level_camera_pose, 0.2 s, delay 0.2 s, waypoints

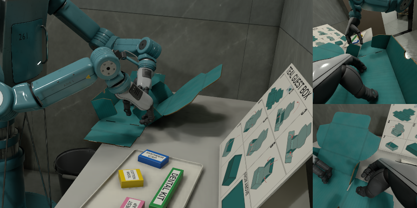R -31 401 997, -10 82 56, 95 25 -19, 30, tips 15 24 125, 21 69 126, 4 69 125. L -44 439 1173, -25 96 -9, -25 2 97, 67, tips 16 -4 124, 21 -87 126, 5 -84 123. Camera 456, 2 34 94, 100 -7 0
R492600499490582556595525481030t500500500i500500500m500500500 L489610543475596491475502597067t500500500i500500500m500500500

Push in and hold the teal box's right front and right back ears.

R492596499490582556595525481031t500501500 L488614544474596491474502597067t499497501m499497501
